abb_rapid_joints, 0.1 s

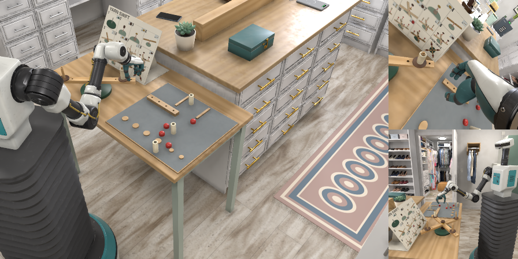R joints 28 1 98 -11 -90 16, 555 -272 985, 1 0 -100, 94 -34 1, 43, tips 15 18 124, 24 76 125, 6 76 125, -10 40 66, -21 40 59. Torso joints 407. Base. Camera -892 -859 2088, 71 14 -69, 21 -98 2
MoveAbsJ [27.9,1.1,97.9,-10.8,-89.5,16.2], vmax, fine, tool0;
g_MoveTo 43.2;
Set_thumb [15.0,17.7,124.2];
Set_index [24.0,75.9,125.1];
Set_middle [6.2,75.9,125.2];
Set_ring [-9.8,40.2,66.0];
Set_little [-21.2,39.5,59.4];
Set_torso [406.8];
Set_base [0.0,0.0,0.0];

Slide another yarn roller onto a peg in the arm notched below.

MoveAbsJ [23.8,4.3,103.0,-11.2,-91.9,21.5], vmax, fine, tool0;
g_MoveTo 43.3;
Set_thumb [15.1,17.3,124.2];
Set_index [23.9,75.2,125.1];
Set_middle [6.1,76.3,125.2];
Set_little [-21.8,39.6,59.0];
Set_base [-0.1,0.0,0.0];
